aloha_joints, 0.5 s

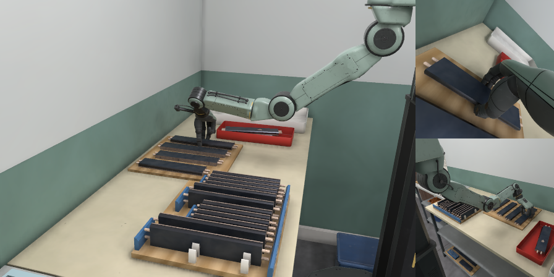R joints 8 44 53 -38 -95 86, 727 -221 851, 0 -2 -100, -13 -99 2, 58, tips 19 15 149, 31 92 150, 8 93 150, -13 48 80. Torso joints 630. Base. Camera 417 1432 1443, 16 -93 -33, -98 -18 2
[0.142, 0.761, 0.922, -0.671, -1.654, 1.495, 0.50, 0.019, 0.015, 0.149, 0.031, 0.092, 0.150, 0.008, 0.093, 0.150, -0.013, 0.048, 0.080, 0.630, 0.000, 0.000, 0.000]

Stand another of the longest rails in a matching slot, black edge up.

[0.146, 0.745, 0.981, -0.670, -1.676, 1.455, 0.35, 0.020, 0.036, 0.146, 0.030, 0.081, 0.149, 0.008, 0.082, 0.148, -0.013, 0.048, 0.074, 0.630, 0.000, 0.000, 0.000]
